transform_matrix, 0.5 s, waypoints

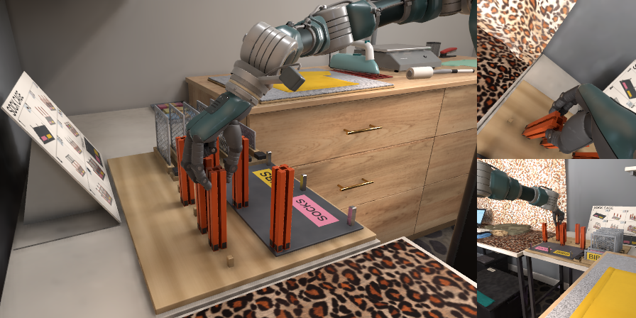R 770 -88 149, 0 0 -100, 99 -12 0, 20, tips 15 28 124, 24 64 125, 7 63 125, -10 40 60, -21 40 54. Base. Camera 1011 380 401, -48 -79 -39, -85 52 -1
matrix: 0.121 0.993 -0.002 0.770 0.993 -0.121 -0.001 -0.088 -0.001 -0.002 -1.000 0.149; gripper: 0.020; thumb: 0.015 0.028 0.124; index: 0.024 0.064 0.125; middle: 0.007 0.063 0.125; ring: -0.010 0.040 0.060; little: -0.021 0.040 0.054
base: 0.000 0.000 0.000

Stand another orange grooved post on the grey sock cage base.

matrix: 0.121 0.993 -0.003 0.767 0.993 -0.121 0.000 -0.088 -0.001 -0.003 -1.000 0.183; gripper: 0.005; thumb: 0.018 0.047 0.118; index: 0.023 0.054 0.122; middle: 0.006 0.054 0.121; ring: -0.010 0.042 0.056; little: -0.021 0.041 0.052
